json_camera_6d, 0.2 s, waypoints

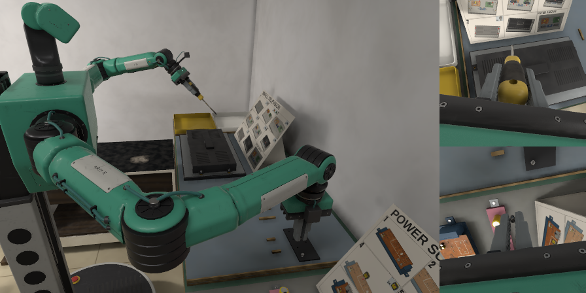R 205 225 735, -2 89 45, 99 -6 16, 8. L -120 -268 1390, 68 70 21, -19 45 -88, 33. Base. Camera 684, 3 -89 -45
{"right": {"position": [0.205, 0.225, 0.735], "rotation": [-0.171, -0.446, 0.879, 0.985, -0.061, 0.161], "gripper": 0.008}, "left": {"position": [-0.120, -0.268, 1.390], "rotation": [0.707, -0.558, -0.435, -0.185, 0.447, -0.875], "gripper": 0.033}, "base": [0.000, 0.000, 0.000]}

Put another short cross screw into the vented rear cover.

{"right": {"position": [0.205, 0.226, 0.733], "rotation": [-0.171, -0.448, 0.877, 0.985, -0.061, 0.161], "gripper": 0.000}, "left": {"position": [-0.120, -0.268, 1.386], "rotation": [0.706, -0.558, -0.437, -0.185, 0.449, -0.874], "gripper": 0.000}, "base": [0.004, 0.012, 0.030]}
